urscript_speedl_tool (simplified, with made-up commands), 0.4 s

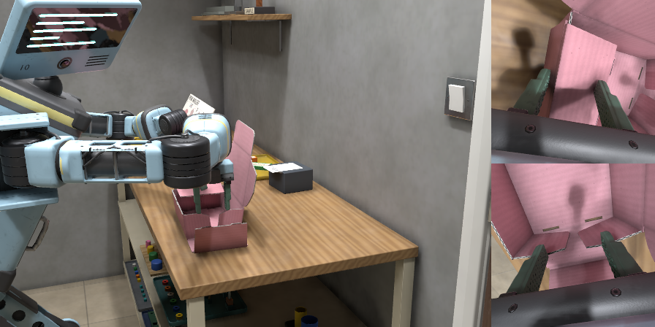R -95 484 1327, 2 100 0, 96 -2 26, 67. L -142 490 1523, 38 90 -21, 25 -32 -91, 56. Base. Camera 572, 0 27 96, 100 2 0

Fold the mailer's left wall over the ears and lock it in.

right: speedl(in_tool([0.000, -0.003, -0.001, 0.00, 0.01, -0.02]), a=5)
right: rq_move(139)
left: speedl(in_tool([-0.002, 0.006, 0.002, -0.01, 0.00, -0.03]), a=5)
left: rq_move(125)
set_base([0.000, 0.000, 0.000])
